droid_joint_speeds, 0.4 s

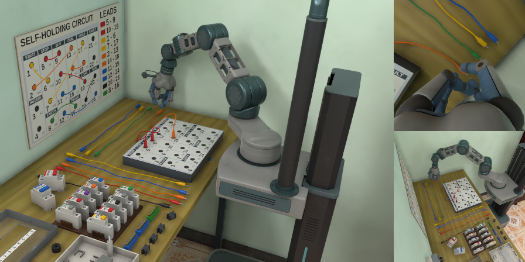R joints 51 -18 48 76 -11 47 73, 621 -367 18, 19 4 -98, -11 -99 -6, 0, tips 0 28 121, 16 0 157, 0 45 157, -16 0 157. Torso joints 587. Base. Camera -162 1314 870, 29 -83 -47, -93 -36 6

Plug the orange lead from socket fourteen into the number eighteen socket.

[-0.01, 0.03, 0.15, -0.01, -0.03, -0.13, 0.00, 1.00, 0.000, 0.000, 0.000, 0.000, 0.000, 0.000, 0.000, 0.000, 0.000, 0.000, 0.000, 0.000, 0.000, 0.000, 0.000, 0.000]
